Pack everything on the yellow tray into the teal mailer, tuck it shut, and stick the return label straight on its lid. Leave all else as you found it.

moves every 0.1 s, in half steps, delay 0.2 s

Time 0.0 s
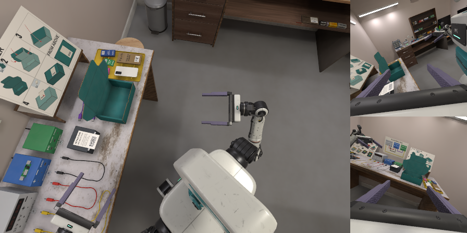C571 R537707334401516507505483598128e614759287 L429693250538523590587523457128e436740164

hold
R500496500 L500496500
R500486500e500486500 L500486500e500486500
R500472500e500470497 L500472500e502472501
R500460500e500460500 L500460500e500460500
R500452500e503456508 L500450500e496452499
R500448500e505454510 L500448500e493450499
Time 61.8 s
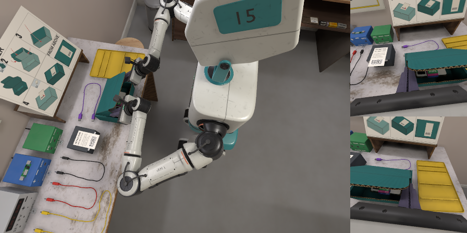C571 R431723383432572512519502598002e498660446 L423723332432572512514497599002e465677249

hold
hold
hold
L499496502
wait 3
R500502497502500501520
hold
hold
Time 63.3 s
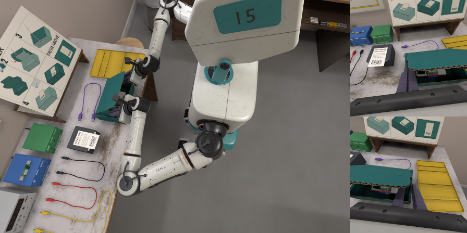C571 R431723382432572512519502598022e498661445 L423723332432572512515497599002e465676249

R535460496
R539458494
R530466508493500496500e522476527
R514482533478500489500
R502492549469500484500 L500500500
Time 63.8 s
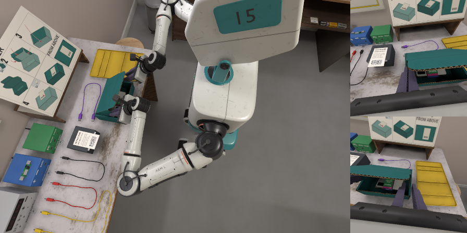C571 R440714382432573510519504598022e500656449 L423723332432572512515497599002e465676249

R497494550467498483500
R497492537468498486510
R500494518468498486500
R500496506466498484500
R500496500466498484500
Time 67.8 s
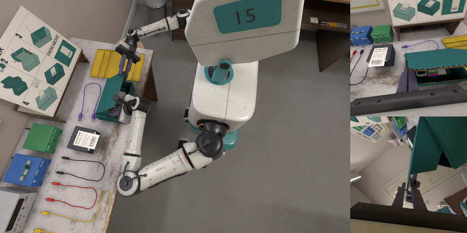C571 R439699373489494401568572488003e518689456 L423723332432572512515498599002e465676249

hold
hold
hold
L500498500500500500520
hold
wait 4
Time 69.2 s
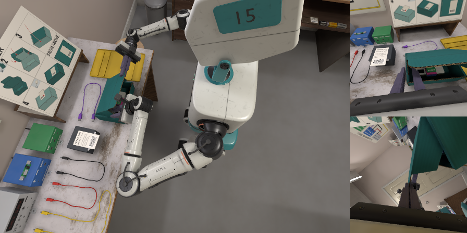C571 R439699373489494401568572488002e518690456 L428718331432572512515497599022e464675248

R510510498505500522500 L488476437498498487500
R513514498507498535500 L464486428500506482500
R513516498507498538500 L459490449506516484500
R510516498507498538500 L461490478510524488500
R510518498507500538500 L465490494515528492500
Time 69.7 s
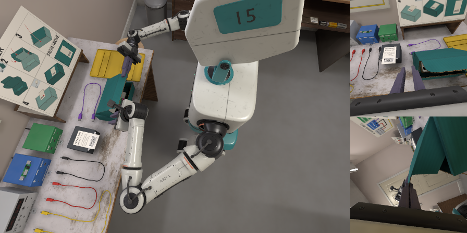C571 R441702373490495401551586491002e520692456 L425711318440579516519495598022e472669233

R508516499507500538500 L466490503516530493500
R507518498509500539500 L468490507518532494500e527490471
R506518500507500541500 L467490511519534493540
R506518500509500539500 L470490514519532493540
R503518500507500538500 L476494519516532493540
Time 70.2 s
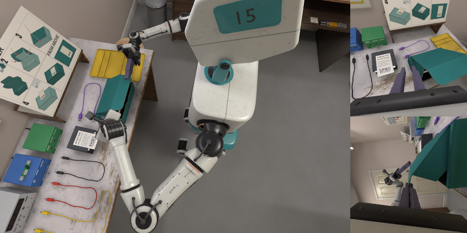C571 R443707373492498400517598497002e521695455 L416708319455578544545478586022e481667223

R503520500507500538500 L478498526518532494540
R501520498509500539500 L479504537518532494540
R500518500509500539500 L483510548516532493540
R500518500507500538500 L488514561516532493525
R497518500507500538500e500504497 L493520567518532494500
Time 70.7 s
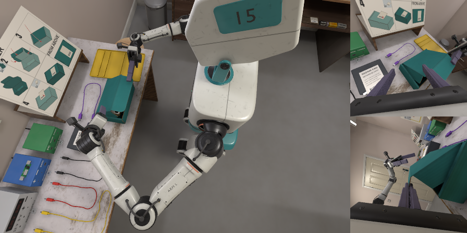C571 R444712372492502400481598503002e522698454 L409708327478571567566461564114e476671229

R497520500507500538500 L496524570518532494500
R497518500509500539500 L496524570516532493500
R496518502509500539500 L498524570515532495500
R494516500507500538500 L500524568515530495500
R493516502507500538500 L505530565512522495500
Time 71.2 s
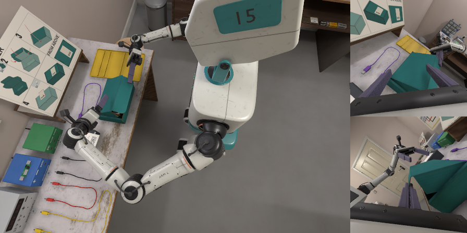C571 R443717373490505401448585509002e523700452 L408714346506559580579448533120e466680249

R493516502507500538500 L512536560508514494500
R492516501507500538500 L515536550504506495500
R490514502507500538500 L517528538
R490514502507500538500 L515518523500500503500
R490512502507500538500 L506508508
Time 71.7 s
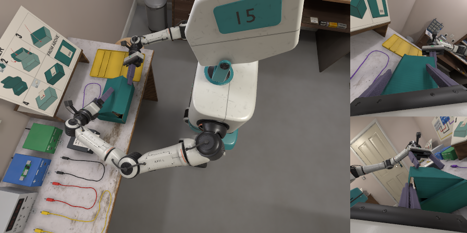C571 R441721373489507401421561513002e522703450 L411723361519553583579442519120e462685266

hold
R503498497499500492500
R508494497495500472500
R511492496495500466500
R511490496494500464500
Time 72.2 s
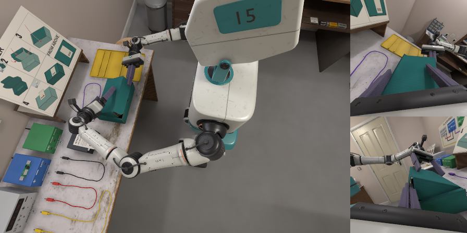C571 R441722373488507401418555514002e522703449 L412724363518553583580443519121e463686266

R510490498494500464500
R510490498494500464500
R508488497494500464500
R507488498494500464500 L503502500498500499500
R507488498495500466500
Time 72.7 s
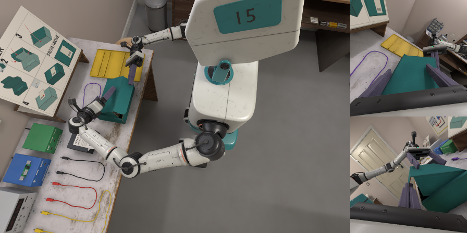C571 R444719372490505401442581510002e524702451 L412724363518552583580443519121e463686265

R506488500495500466500
R504486498494500464500
R503490500495500472500
R500496500498500487500
hold
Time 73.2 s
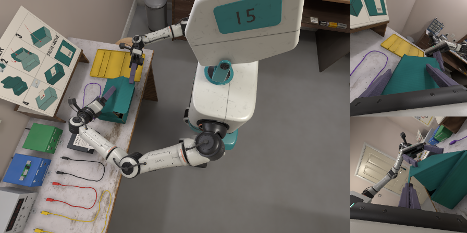C571 R446716372491502400470595505002e524700453 L412724363518553583580443519121e463686265

hold
R500500500500500500524
hold
hold
L501502498
hold
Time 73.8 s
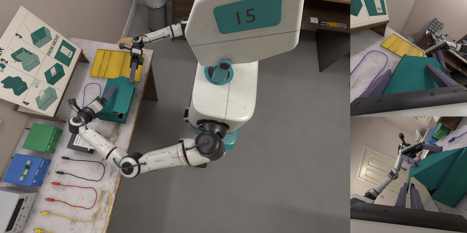C571 R446716372491502400471596505026e524700453 L412724363518553583580443519120e463686265

hold
R501500517
R504500545
R507492559505500504500e510476522
R511478549511500509500
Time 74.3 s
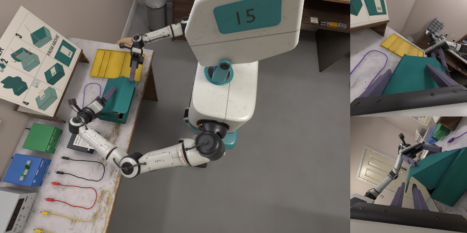C571 R446716377491502400471596505026e525699454 L412724362518553583580442519120e463686265

R513466524517500514500
R514460502521500518500
R509462474523500522500
R504476443523500522500
R498490419523500519500
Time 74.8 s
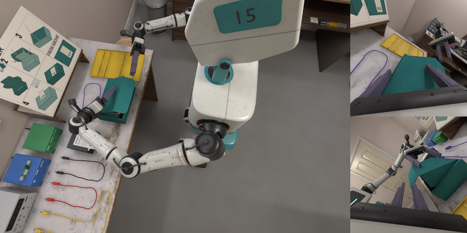C571 R449707381489517402458588520026e530690462 L412724362518553583580442519120e463686265

R494498408523500519500
R491502406522500521500
R491504406522500521500
R494514427519500524500
R496530465511500530500
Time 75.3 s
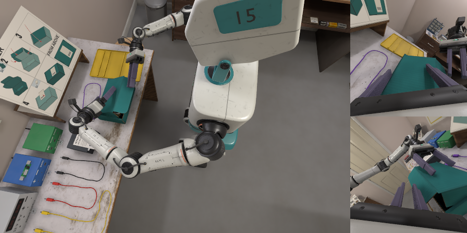C571 R448706356484535408442572537026e521687459 L412724363518553583580442519120e463686265

R494538495507502535500
R489538504505502534500
R482534506505500534500
R476530506507500532500
R474524506505500531500
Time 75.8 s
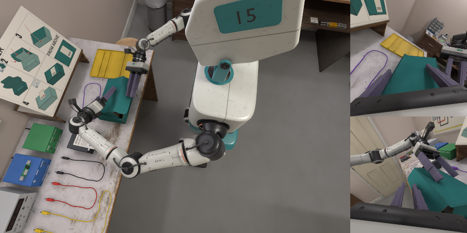C571 R446715352473535410423548542025e524692458 L412724362518553583580443519120e463686265

R471518507505500531500
R471514507505502528500
R474510506506502524500
R482510506503502518500 L503506500500502506500
R492512503502502513500 L506508500502502513500
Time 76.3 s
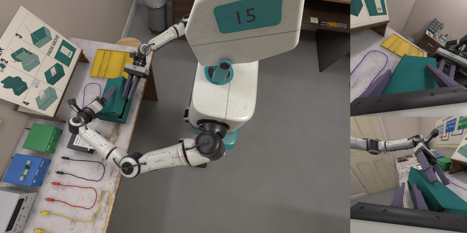C571 R440720353465531412413523543025e525698455 L412724362518553583580443519121e463686265

R497518503502502507500 L510512498501500517500
R499520502502502507500 L510514498502500520500
R500522503502502507500 L510516498502502520500
R502520501500502506500 L507518498502502520500
R500514503 L507516498500502516500
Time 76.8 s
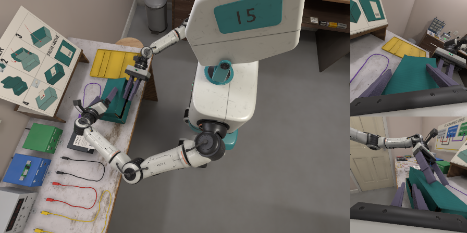C571 R441726353462530412411515543025e528702454 L413725362510552585588455518120e465689259

hold
hold
hold
R511492515502502501500 L504514498498500512500
R525486529506500500500 L506520500500500521500
R510482540514494499500 L507522498502502525500
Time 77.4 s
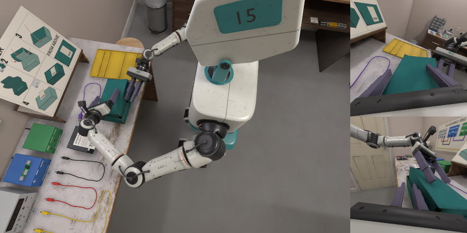C571 R442728353462529412411514543025e531702455 L413726362506551586591461517120e467691256

R489482546524486497500 L504520498503502524500
R476482550529482496500 L503522500502500523500
R469478555531484498500 L503522500502500523500
R468474556528486498500 L506524500502502520500
R473480553529484496500 L506518500501502514500
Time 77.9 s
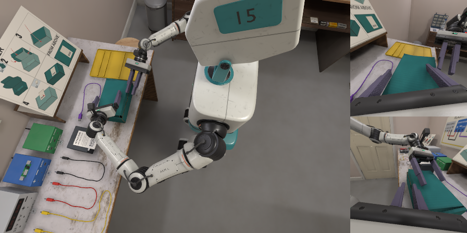C571 R441723365471547416407507536026e525690459 L414729362494549587597482517121e472695250

R473480553531482498500 L503516500499502510500
R475480555531484498500 L503514500
R473482556529484496500
R474482552528484495500 L503508500498500499500
R484488531518490497500
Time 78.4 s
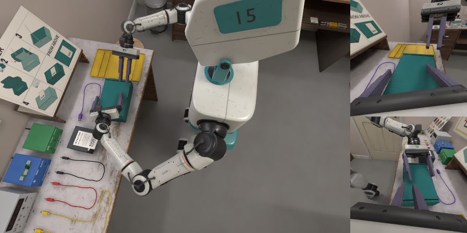C571 R434717380484569429403501523026e512679456 L414731362489546588599493516121e474697249

R494496510
hold
L503508500
hold
hold
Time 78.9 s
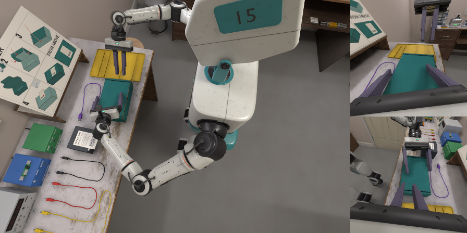C571 R431715386490576436401501516026e508675454 L414731362489546588598493516121e474697249

R501502498
hold
hold
hold
L501484472
L498460443500500497460
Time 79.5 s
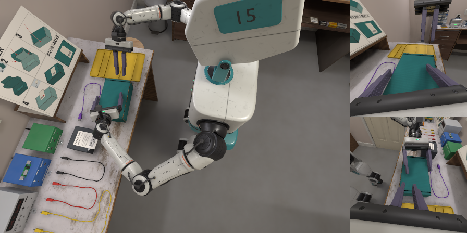C571 R431715386490576436401500517026e508675454 L414731362489546588598493516121e474697249

R500500500502500501500 L496452444503494490460
R500500500 L498466462505490478460
L499478473509486471460
L500482476510484467460
L501484474510484467460
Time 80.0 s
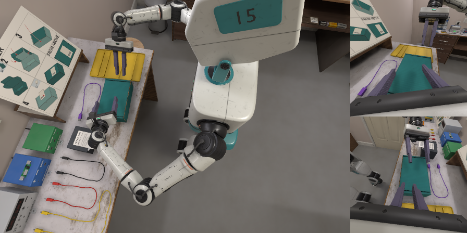C571 R431716386489577437401500517026e508675454 L414722350489544589595478522080e477693240

L501484474510484467500
L502486476510484467500
L502486476509484468500
L501486474510484469500
L499486473512484468500
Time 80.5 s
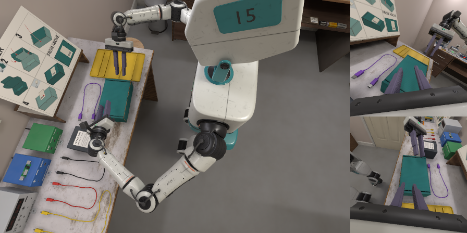C571 R431716386489577437401500517026e508675454 L414718343489539591579448533040e480691234

L501488472510484467500
L502490473509484468500
L502492470509484468500
L502494467510484467500
L501494459510484467500
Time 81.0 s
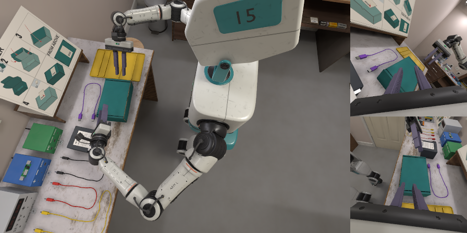C571 R431716386489577437401500517026e508675454 L414715335485534593553423537040e485689228

L502494449509484468500
L501498440509484468500
L502504436510484467500
L502508433512484468500
L502508433510484469500
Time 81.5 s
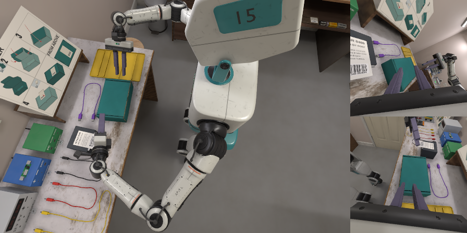C571 R431716386489577437401500517026e508675454 L415714321481531593520408535040e492685220

L502510433509484468500
L502510433510484467500
L503512432510484467500
L502512433509484468500
L497518442509484468500
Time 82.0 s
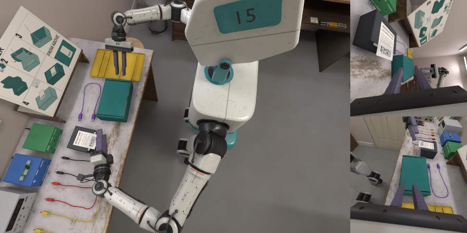C571 R431716386489577437401500517026e508675454 L416717302475528593485404525040e501680213

L491528453510484467500
L478552471510484467500
L468568488508484470500e476532522
Re500492503 L477548499506490481500e480520517
Le493506505
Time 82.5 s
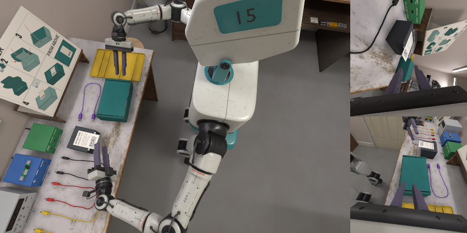C571 R431716386489577437401500517026e508675454 L411728291470529591454412512040e500682214

L500502500
hold
L496500502
L485500511
L473500522
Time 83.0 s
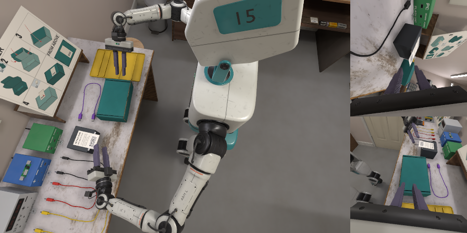C571 R431716386489577437401500517026e508674454 L410730291469528591451413510040e499683214

L467502527498502499500
L468502525497502500460
L481500516
L493496505500500500500
hold
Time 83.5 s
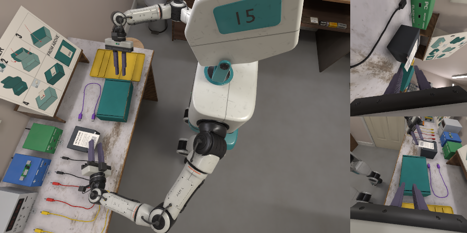C571 R431716386489577437401500517026e508674454 L403730297470529591451413512040e493687220

L501496498
hold
L504506498
hold
L504504498
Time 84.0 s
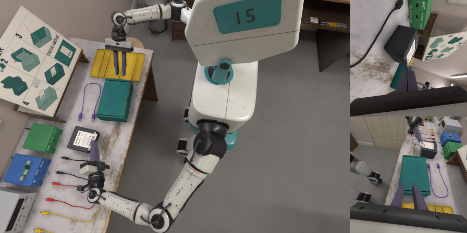C571 R431716386489577437401500517026e508674454 L402728297470528591452413511000e493687220

hold
hold
L514470496
L522434495
L527418505
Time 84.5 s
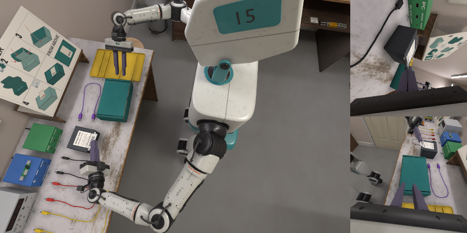C571 R431716386489577437401500517026e508674454 L403726297470529591452413511000e493685219

L527424523500500500500
L530448552500498500500
L532470577500494500500
L533488591502494501500
L532498595503494500500
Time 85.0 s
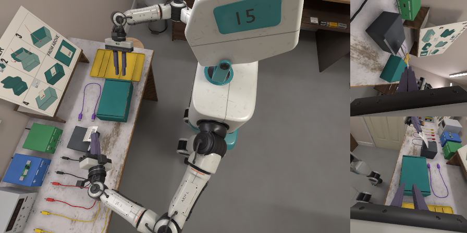C571 R431716386489577437401500517026e508674454 L411710307468530590451413511000e498676212

L530502597501494498500
L530502594500494500500
L526500583
L522500569500496500500
L522500564500496500500
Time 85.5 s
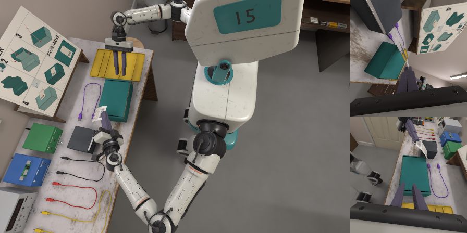C571 R431716386489577437401500517026e508674454 L419710333463529588451413508000e492677217

L519500555500496500500
L515500547
L515500541
L513504537498498499500
L515508544498496499500
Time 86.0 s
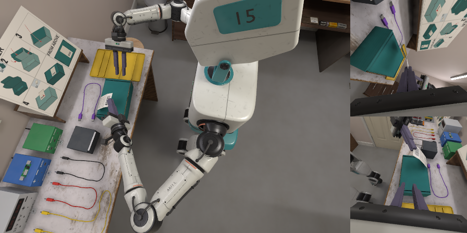C571 R431716386489577437401500517026e508674454 L424709348461528588451413506000e479662225

L516514558498496499500
R490504484 L517526554497496500500
R466510450500496500500 L512538526
R448514422500494500500 L510542503
R443516412500494500500 L513544498
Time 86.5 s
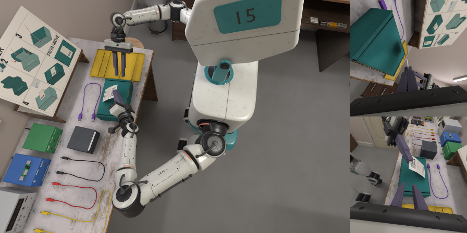C571 R428717381490577436401500515026e504675450 L428715360458529586450413505000e468656238

R444520418500494500500 L517544499
R446524422500494500500 L518544500
R457532437 L513534498
R476544466500500503500 L507518498
R492548491500500503500
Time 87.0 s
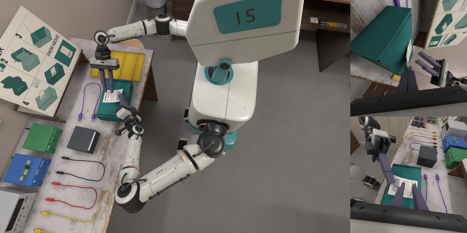C571 R414723359495577436400501509026e488675427 L432726359458529586450413505000e468665239

R499538502 L500500500500500500500
R500522500
R499512502
hold
hold
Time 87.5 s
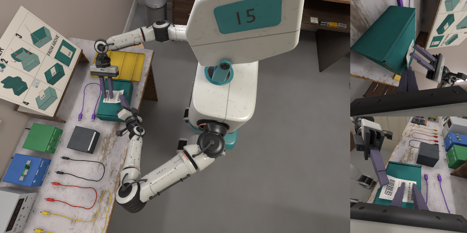C571 R413730358494576435400500509026e488678424 L432727359458529586450413505000e468666239

hold
L501498498500500500512
hold
hold
hold
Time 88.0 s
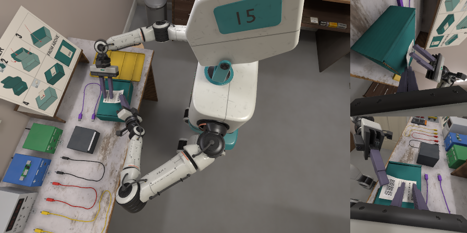C571 R413730358495576435400501509026e488678424 L432727359458529586450413505004e468666239

R500508500
hold
L505498497
L520492486
L530482471500500500540
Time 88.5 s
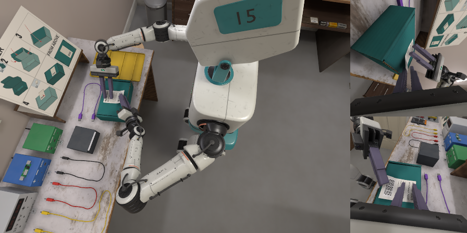C571 R413730358494576436400500509026e488678424 L433726359458529586450413505012e468665238

L530470455500500500540e541492443
R511498499 L527460441500500500540e558486426
R531476498 L521454429500500500540e572480422
R552468494 L517448425502502501540e586482421
R565486495 L518446423503502500540
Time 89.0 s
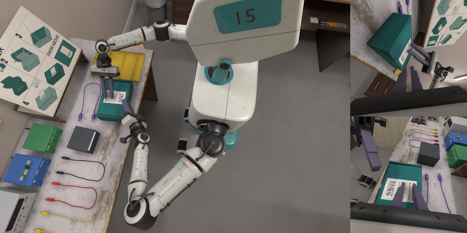C571 R416729358494577436400500509026e490678428 L440717345458529586450413505036e481661222

R558508494 L513454435500500500528
R529512496 L508472460
R507510501 L504486480
R500508500 L503490484
R500506500 L505488485
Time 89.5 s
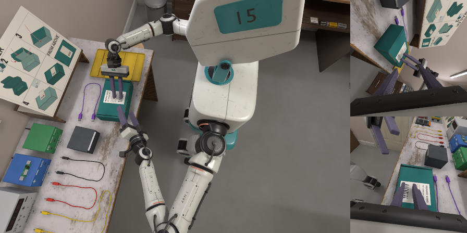C571 R427728357494577436400500510026e496680438 L444707331458529586451413505080e501660209

R500508500 L505486485
R500508500 L503486484
R500508500e500500500 L503490484501500498500e530510489
R500508500e501504498 L503490484e529510491
R500508500e501504498 L503492484e525504492
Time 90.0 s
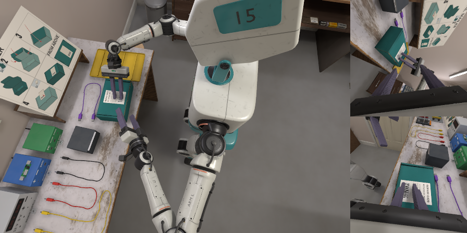C571 R427730357494576436400500509026e496681437 L445704326458529586450413505080e508661206

L502492494
L500496500
hold
hold
hold
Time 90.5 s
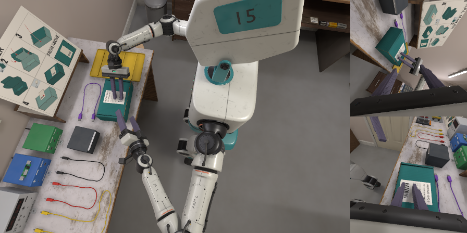C571 R427731357494576436400500509026e496681437 L445703324458529586450413505080e511661205

R502472513501500498540
R504440527501500498540
R504432545500500500540
R506446561500500500540
R505452568500500500520
R507454569
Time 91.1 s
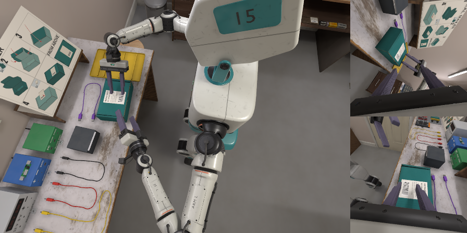C571 R427720364494577436400500510066e498676443 L445703324458529586450414504080e511661205

R507454569
R508460565
R505476541
hold
hold
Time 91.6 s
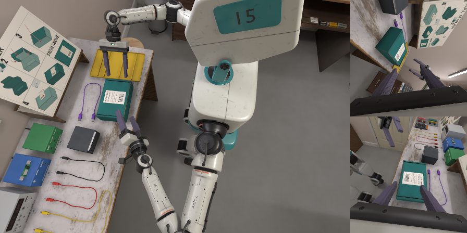C571 R429708383493577436400500510080e503671450 L445703324458529586450413505080e511661205

hold
hold
hold
hold
R500500500
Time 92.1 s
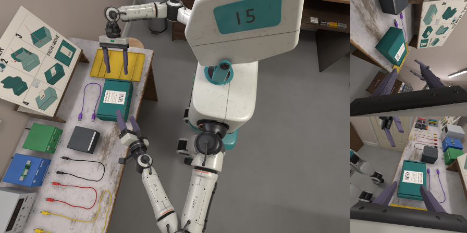C571 R429708383494577436400500510080e503670450 L445703324458529586450414505080e511661205

hold
hold
hold
hold
hold
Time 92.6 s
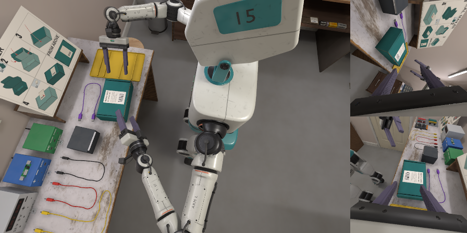C571 R429708383494577436400500510080e503670450 L445703324458529586450414505080e511661205

done
